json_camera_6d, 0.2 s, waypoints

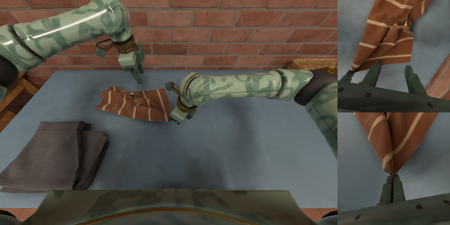R 29 25 490, -23 43 88, 53 -70 48, 2. L -120 -155 476, 14 47 87, -1 -88 48, 51. Base. Head 0 56. Camera 497, 0 -56 -83
{"right": {"position": [0.029, 0.025, 0.490], "rotation": [-0.815, -0.576, 0.066, 0.532, -0.698, 0.479], "gripper": 0.002}, "left": {"position": [-0.120, -0.155, 0.476], "rotation": [-0.990, 0.073, 0.119, -0.007, -0.879, 0.478], "gripper": 0.051}, "base": [0.000, 0.000, 0.000], "head": [0.001, 0.978]}

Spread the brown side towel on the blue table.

{"right": {"position": [0.024, 0.025, 0.490], "rotation": [-0.819, -0.570, 0.062, 0.525, -0.702, 0.482], "gripper": 0.000}, "left": {"position": [-0.121, -0.155, 0.476], "rotation": [-0.990, 0.073, 0.120, -0.007, -0.879, 0.476], "gripper": 0.051}, "base": [0.000, -0.004, 0.000], "head": [0.002, 0.977]}
